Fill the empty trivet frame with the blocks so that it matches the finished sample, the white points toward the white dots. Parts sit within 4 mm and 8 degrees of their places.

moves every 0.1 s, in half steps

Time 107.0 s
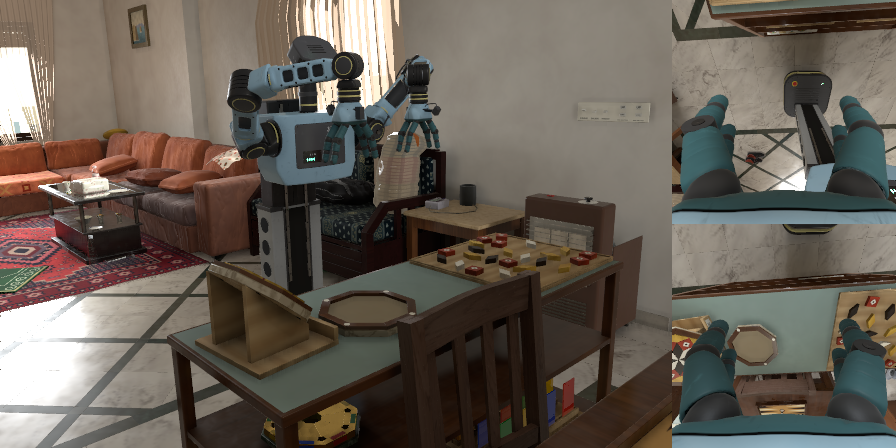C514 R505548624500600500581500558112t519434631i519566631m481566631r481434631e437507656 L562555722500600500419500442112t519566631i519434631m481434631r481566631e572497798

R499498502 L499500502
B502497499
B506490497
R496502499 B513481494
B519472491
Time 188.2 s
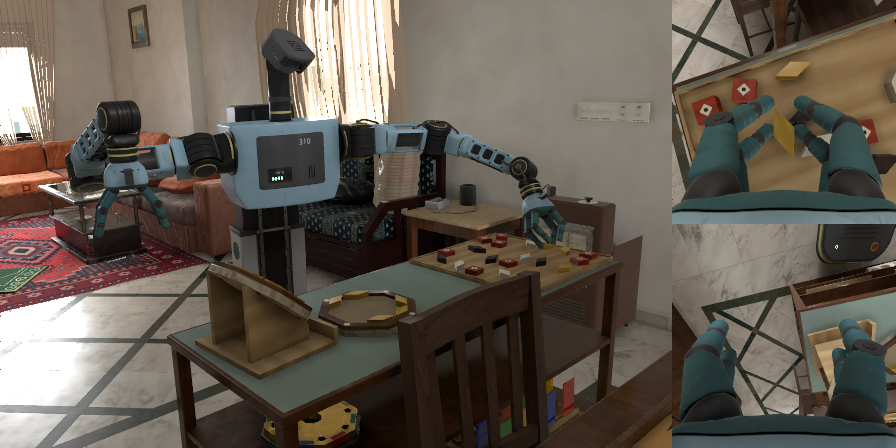C514 R388571547500600500589500546112t519434631i519566631m481566631r481434631e347549602 L640614639518580442405499470020t519518631i519482631m481481632r481519631e574548718

L404482442499512503500
L392488436497514504500r500496499
L388490434498514505500m500504498
L386492433498514505500e499502498
L385494431498514505500e503504492
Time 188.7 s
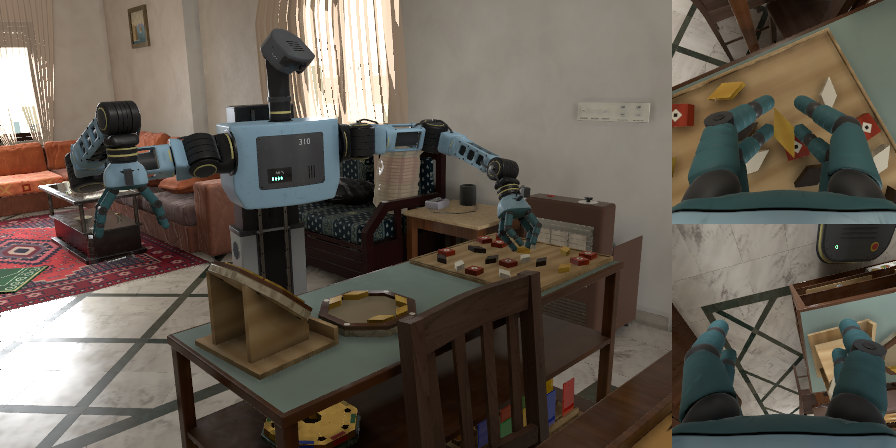C514 R388571547500600500589500546112t519434631i519566631m481566631r481434631e347549602 L615611624510580441402497480020t519518631i519482631m481481631r481519631e573548721

L383494432498514505500
L383494432498512505500r500495499
L386494433498512505500m500504499
L385496431498512505500
L386498433500510504500
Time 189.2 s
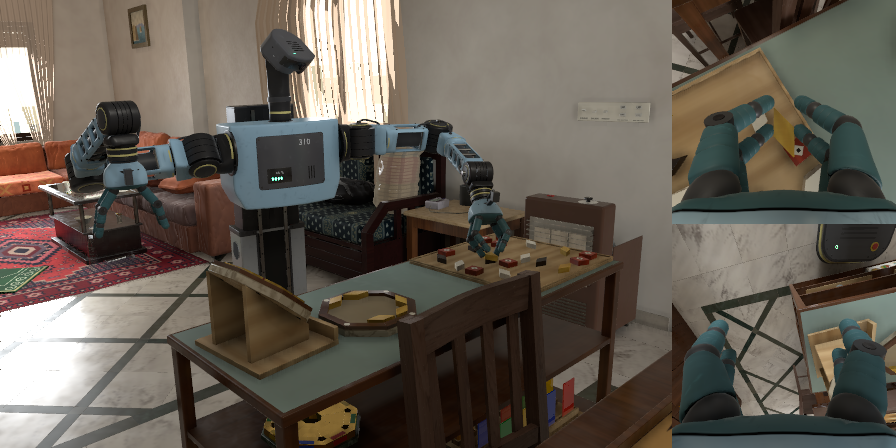C514 R388571547500600500589500546112t519434631i519566631m481566631r481434631e347549602 L590610608502580440401494488020t519518631i519482631m481481631r481519631e576548716

L386496433500510504500
L386496433500510504500r500495499
L383496432498510505500m500505499e525494426
L383496432498508505500e522494416
L386496433498508505500e519490409
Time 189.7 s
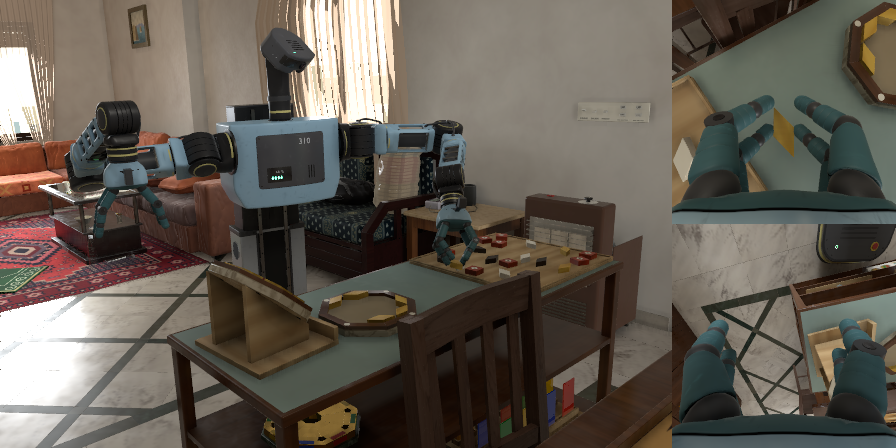C514 R388571547500600500589500546112t519434631i519566631m481566631r481434631e347549602 L565610593496580440401491495020t519518631i519482631m481481631r481519631e581547701

L386496433
L388494432499506503500
L386496433500508504500
L386496433498508505500
L386496433498506505500r500494498
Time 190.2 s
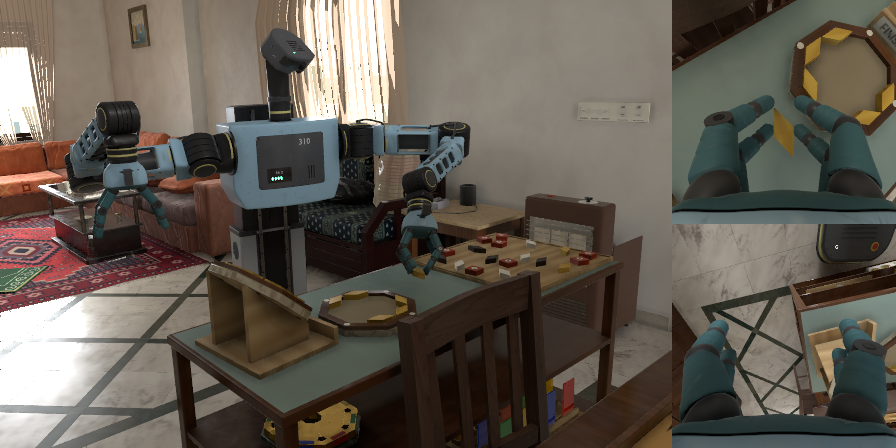C514 R388571547500600500589500546112t519434631i519566631m481566631r481434631e347549602 L540609577490580440401488500020t519518631i519482631m481481631r481519631e582547678

L386496433498506505500m500506498e472506385
L388498432500506504500e463506385
L388498432497506504500e456502390
L388500434497506504500
L388500434497506504500
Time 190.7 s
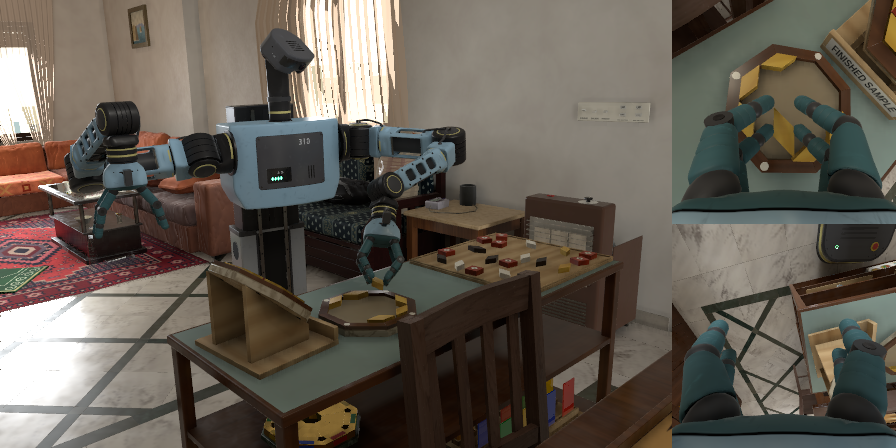C514 R388571547500600500589500546112t519434631i519566631m481566631r481434631e347549602 L514609562486579441401485504020t519518631i519482631m481481631r481518631e573548653

L390502433500506504500
L394508435500506504500
L404514442500508504500
L429524458497508504500
L457530476m500506498
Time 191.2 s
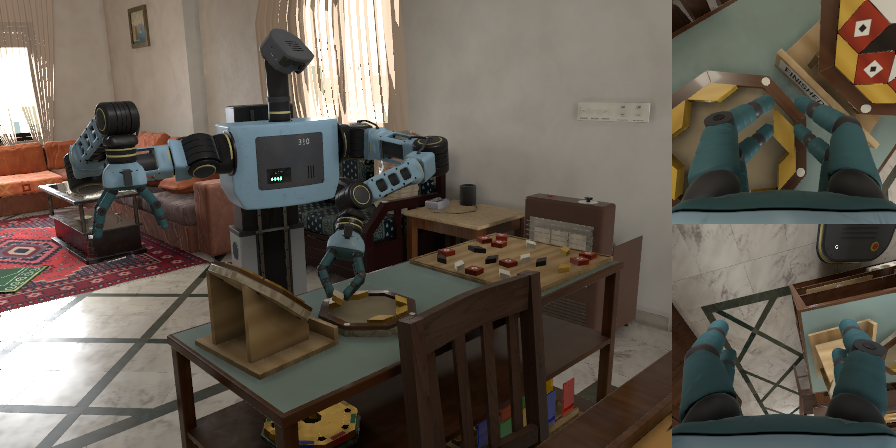C514 R388571547500600500589500546112t519434631i519566631m481566631r481434631e347549602 L493613549480579442402482509020t519518631i519482631m481481631r481518631e558552635

L484524490
L496512497498502501500
Lm500507498
Lr500494498
hold
hold
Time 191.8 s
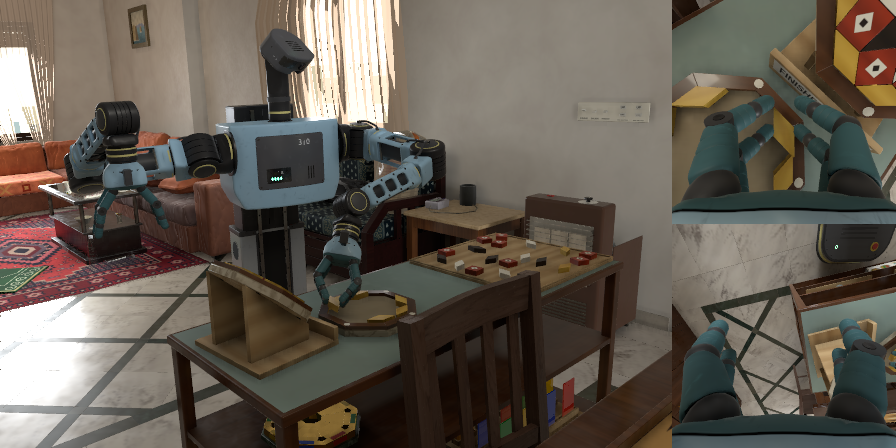C514 R388571547500600500589500546112t519434631i519566631m481566631r481434631e347549602 L492615548479578442402482510020t519518631i519482631m481481631r481519631e556554633

hold
L504500505
hold
hold
L502498504
Lr500493498
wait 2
L499502503500498500500
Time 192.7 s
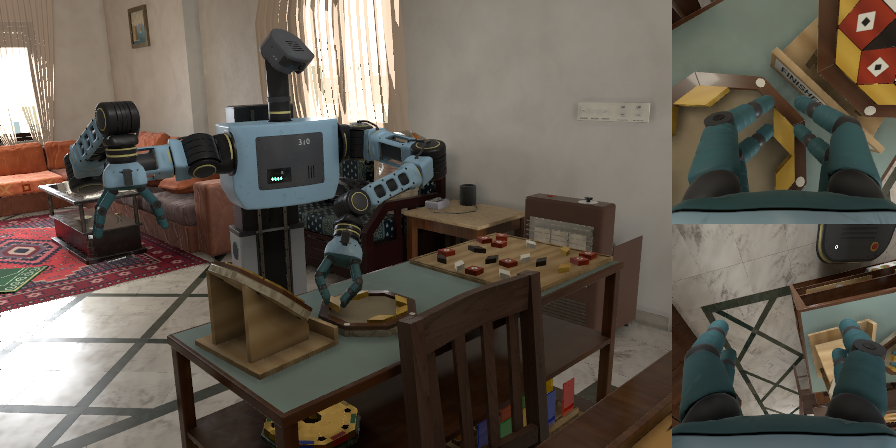C514 R388571547500600500589500546112t519434631i519566631m481566631r481434631e347549602 L493615548479578442402482510020t519518631i519482631m481481631r481518631e557554634

L499506503
L499512503
L501516502
L501518502
L500516500
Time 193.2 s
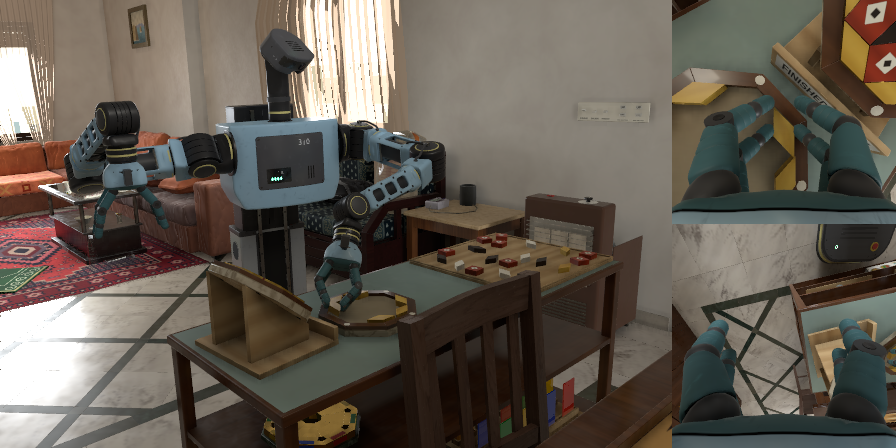C514 R388571547500600500589500546112t519434631i519566631m481566631r481434631e347549602 L492617548480579442402482510020t519518631i519482631m481481631r481518631e556556633

L500510500m500508498
L498504501
hold
hold
Lt500507500i500493500m500500499r500501498
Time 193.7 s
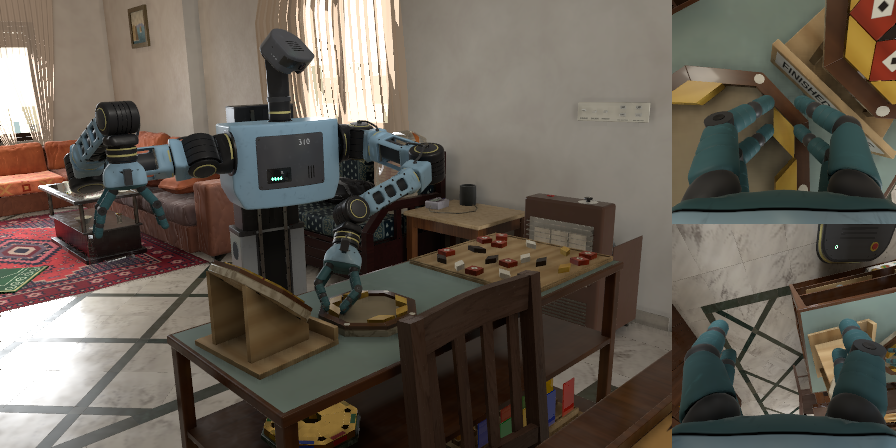C514 R388571547500600500589500546112t519434631i519566631m481566631r481434631e347549602 L492619548480579441402482509020t519518631i519482631m481482631r481518631e555557633

L498500501m500499499r500502498
Lm500498499r500503498
L498498501m500497499r500503499
L495498503m500497500r500503501
L491498504m500496500r500504501
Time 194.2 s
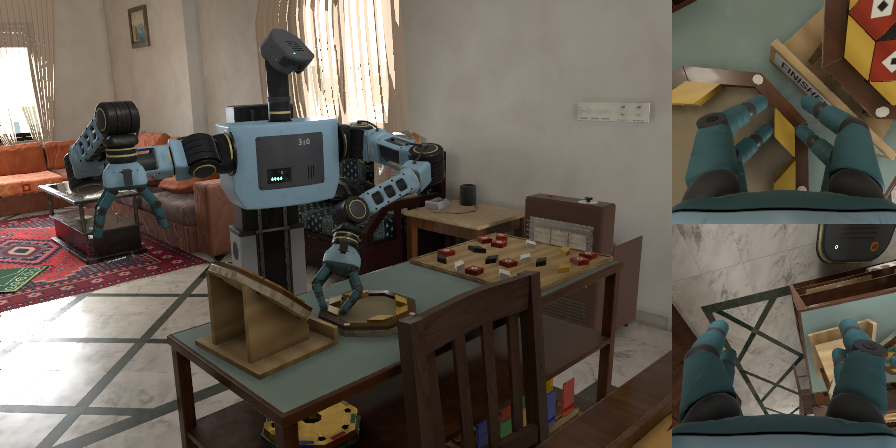C514 R388571547500600500589500546112t519434631i519566631m481566631r481434631e347549602 L492619547480579442402482509033t519525631i519475631m481479630r481522629e555557633

L489496505m500497501r500503502
L488496503
Lm500498501
hold
L501496502
